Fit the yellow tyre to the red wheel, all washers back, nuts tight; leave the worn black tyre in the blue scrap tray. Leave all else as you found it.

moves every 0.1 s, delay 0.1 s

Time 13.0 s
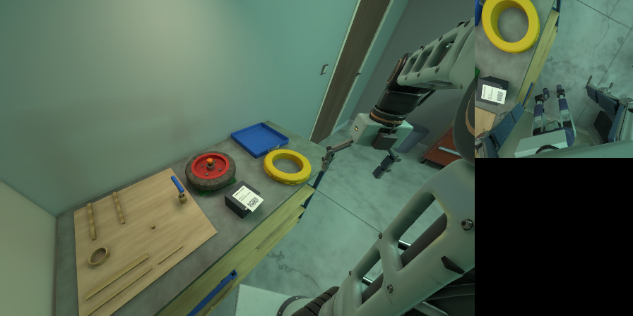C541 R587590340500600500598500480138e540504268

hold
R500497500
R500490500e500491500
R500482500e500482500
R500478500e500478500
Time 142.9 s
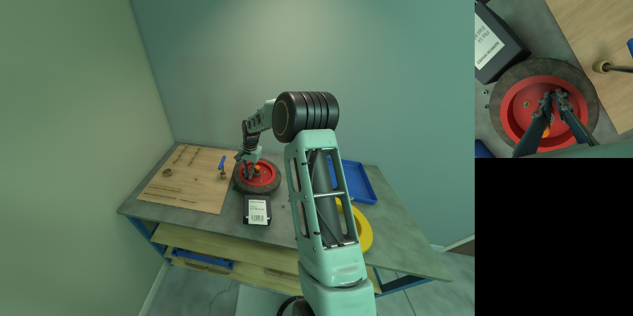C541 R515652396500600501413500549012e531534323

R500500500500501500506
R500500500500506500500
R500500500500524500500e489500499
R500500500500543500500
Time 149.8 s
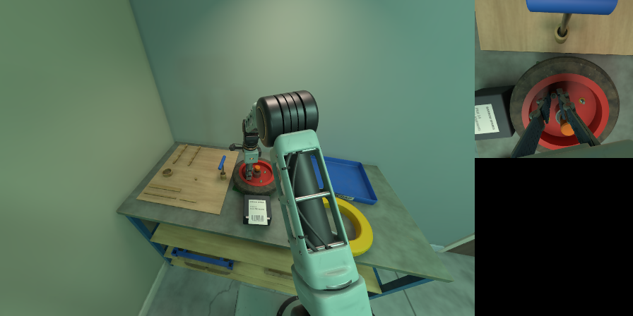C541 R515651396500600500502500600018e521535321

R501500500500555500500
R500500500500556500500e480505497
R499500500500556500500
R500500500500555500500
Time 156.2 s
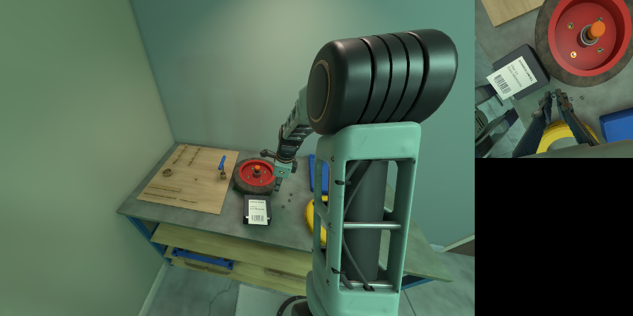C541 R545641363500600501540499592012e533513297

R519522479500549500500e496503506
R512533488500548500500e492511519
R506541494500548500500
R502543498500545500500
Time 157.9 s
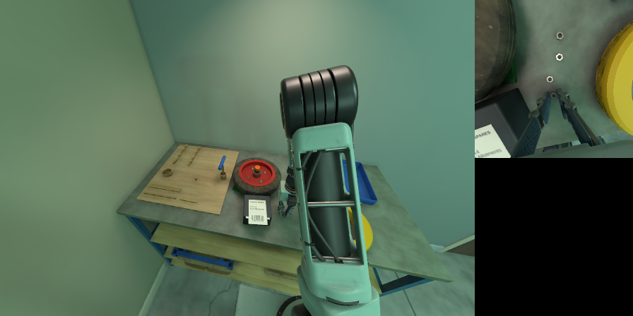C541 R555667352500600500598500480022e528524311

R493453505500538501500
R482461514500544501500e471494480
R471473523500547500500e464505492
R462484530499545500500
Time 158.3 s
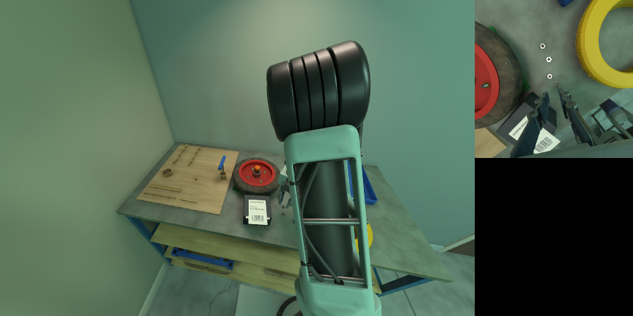C541 R551649355499600501575501434025e519518301

R459490533500542500500
R458493533500541500500
R458494532500541501500
R464495528501536501500
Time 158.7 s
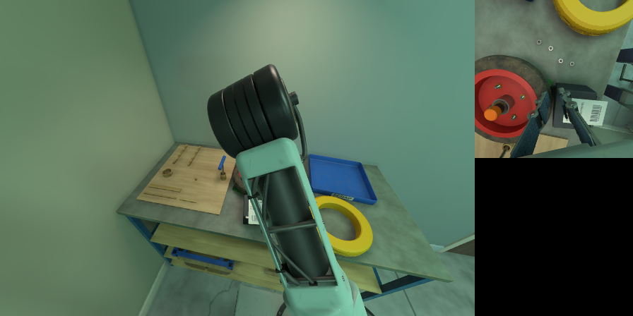C541 R534644369500600500520500402025e504525302

R471495524501530500500
R483497513500517500500
R493499505500507501500
R499500501
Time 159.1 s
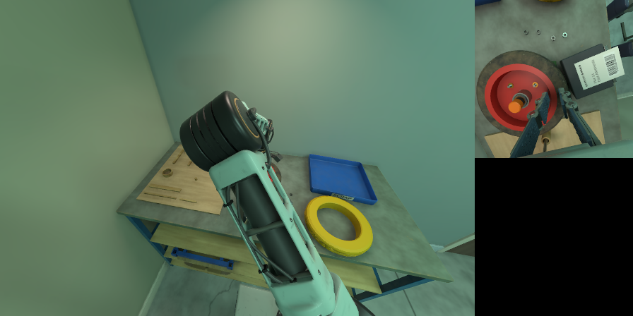C541 R522642378501600500478500402025e495532305

hold
R500500500
hold
hold
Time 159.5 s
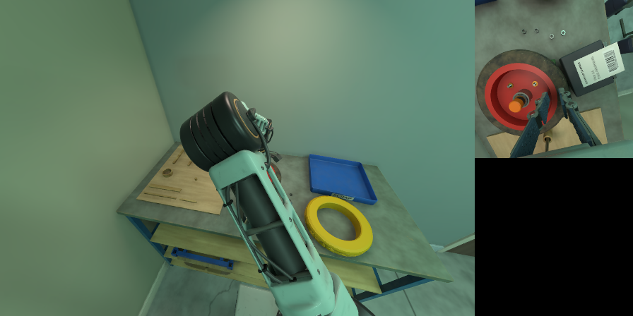C541 R522642379500600500477500403025e495532305

R500508500
R500515501e495508505
R501515501
R500510500
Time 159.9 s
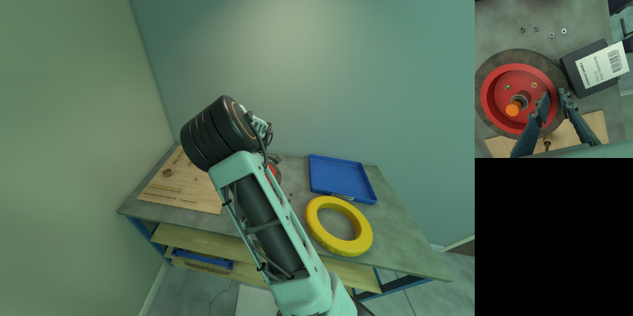C541 R522646379500600500477500403025e494534306

R500506500
R500503500
hold
R500503500500500500475
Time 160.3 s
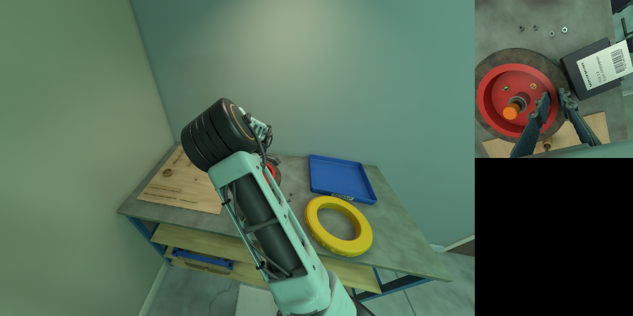C541 R522647379500600500477500403025e494535308

hold
hold
hold
hold
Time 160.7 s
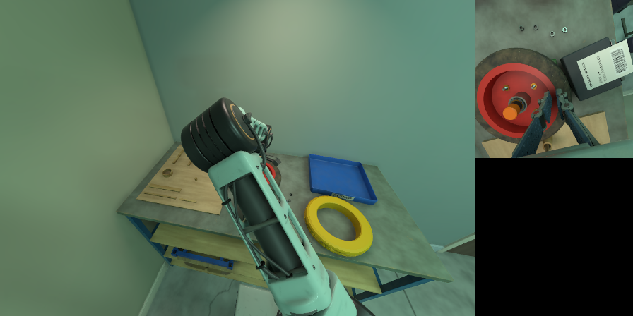C541 R522647379500600500477500403013e494535308

hold
hold
hold
R500498500
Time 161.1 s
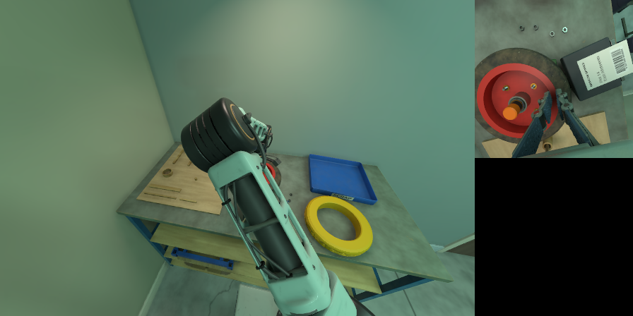C541 R522647379500600500477500403012e494535308

R500494500
R500490501
R500488502499500500500
R501488502498500500500
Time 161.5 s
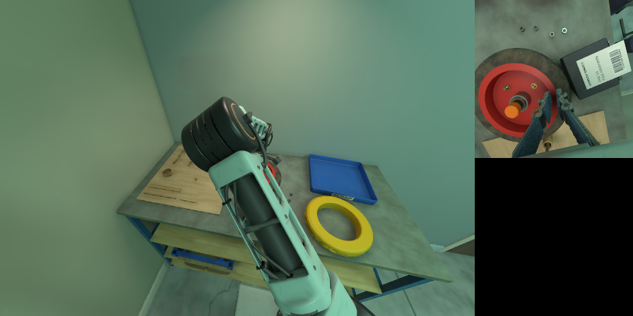C541 R522645379500600499477499403012e494535307

R501487502498500501500
R501487503497500501500
R501488503496500500500
R500490503496500501500
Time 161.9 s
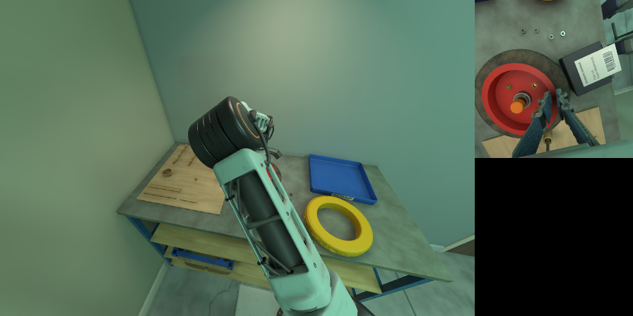C541 R522641380498600492477492403012e496535310

R500492502497500501500
R501494502
R501498501499500500512
hold
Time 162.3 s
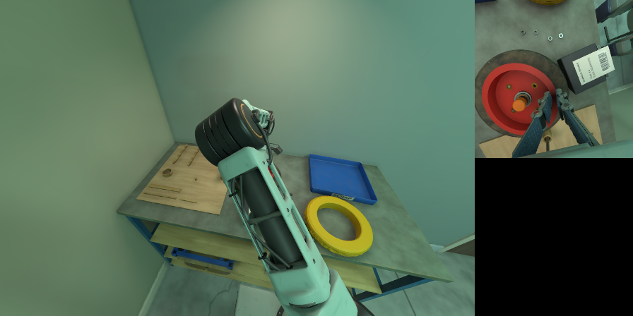C541 R523639381497599488477487403012e498537312

R500499500
hold
hold
hold
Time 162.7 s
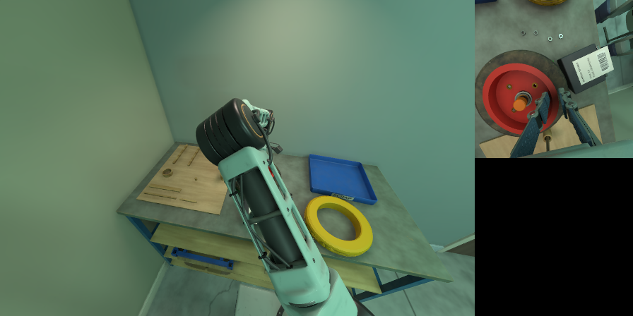C541 R523638382497599487477487404024e498537313

R499501499508500498500
R499502498515500497500
R498501496518500496500
R499502497517500495500
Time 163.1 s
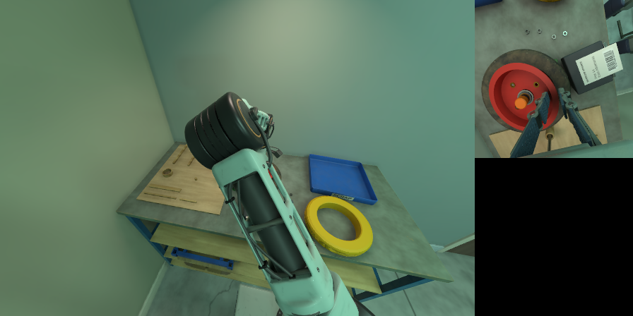C541 R522639381500600502477502403024e496533307

R499502498517500495500e490485468
R499503497516500496496
R500505499510500497500
R501508502504500499500
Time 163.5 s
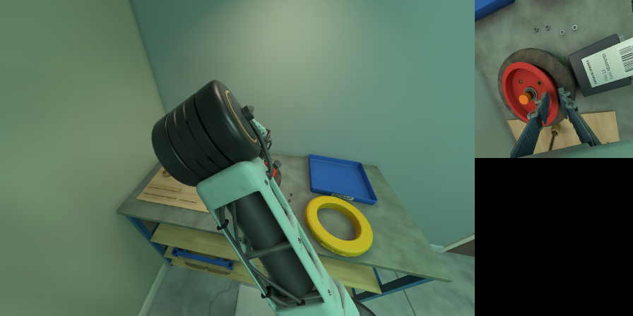C541 R522640380506597525477526406021e493525294

R501507502
R500503501
hold
R500501500
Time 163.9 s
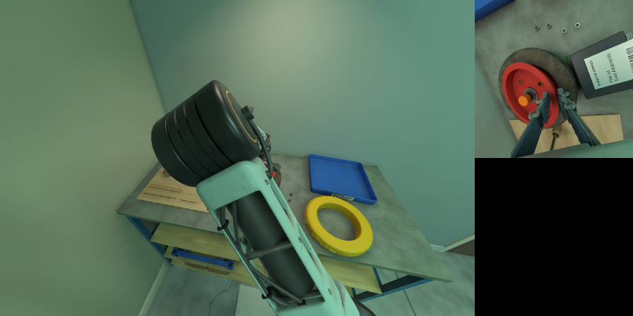C541 R522642380507596527478528407020e493525293

hold
R500500500500500500479
hold
hold
